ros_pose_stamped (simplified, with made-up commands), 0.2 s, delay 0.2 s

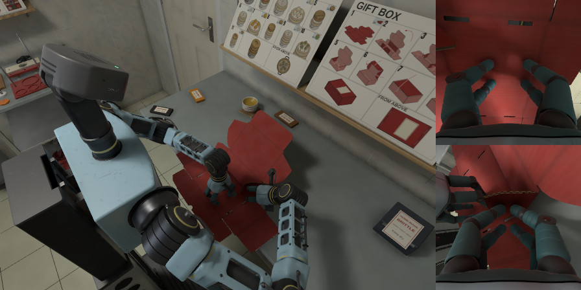R 407 -132 856, -8 66 -75, 79 -42 -45, 6, tips 19 -12 132, 19 10 131, -19 10 131, -19 -11 131. L 323 -38 818, 0 0 -100, -100 0 0, 43, tips 19 30 131, 19 -30 131, -19 -29 131, -19 29 131. Base. Camera 45 -478 1703, 36 56 -75, 80 -60 -6
right_pose: {position: {x: 0.4068, y: -0.1319, z: 0.8565}, orientation: {x: -0.833, y: -0.423, z: -0.122, w: 0.335}}
right_gripper: {position: 0.0058}
right_thumb: {thumb_x: 0.0185, thumb_y: -0.0116, thumb_z: 0.1318}
right_index: {index_x: 0.0186, index_y: 0.0103, index_z: 0.1308}
right_middle: {middle_x: -0.0186, middle_y: 0.0104, middle_z: 0.1309}
right_ring: {ring_x: -0.0186, ring_y: -0.0110, ring_z: 0.1312}
left_pose: {position: {x: 0.3234, y: -0.0381, z: 0.8177}, orientation: {x: 0.706, y: -0.708, z: -0.002, w: 0.000}}
left_gripper: {position: 0.0433}
left_thumb: {thumb_x: 0.0190, thumb_y: 0.0297, thumb_z: 0.1313}
left_index: {index_x: 0.0186, index_y: -0.0298, index_z: 0.1311}
left_middle: {middle_x: -0.0186, middle_y: -0.0293, middle_z: 0.1312}
left_ring: {ring_x: -0.0186, ring_y: 0.0292, ring_z: 0.1314}
base: {forward: 0.0000, left: 0.0000, turn_left: 0.000}

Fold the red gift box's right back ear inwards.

right_pose: {position: {x: 0.4214, y: -0.0983, z: 0.8529}, orientation: {x: -0.912, y: -0.330, z: -0.033, w: 0.239}}
right_gripper: {position: 0.0053}
right_thumb: {thumb_x: 0.0185, thumb_y: -0.0111, thumb_z: 0.1308}
right_middle: {middle_x: -0.0186, middle_y: 0.0100, middle_z: 0.1310}
right_ring: {ring_x: -0.0186, ring_y: -0.0102, ring_z: 0.1312}
left_pose: {position: {x: 0.3235, y: -0.0377, z: 0.8099}, orientation: {x: 0.706, y: -0.708, z: -0.001, w: 0.000}}
left_gripper: {position: 0.0459}
left_thumb: {thumb_x: 0.0195, thumb_y: 0.0332, thumb_z: 0.1320}
left_index: {index_x: 0.0186, index_y: -0.0288, index_z: 0.1311}
left_middle: {middle_x: -0.0186, middle_y: -0.0309, middle_z: 0.1320}
left_ring: {ring_x: -0.0186, ring_y: 0.0264, ring_z: 0.1320}
base: {forward: 0.0001, left: -0.0002, turn_left: 0.000}
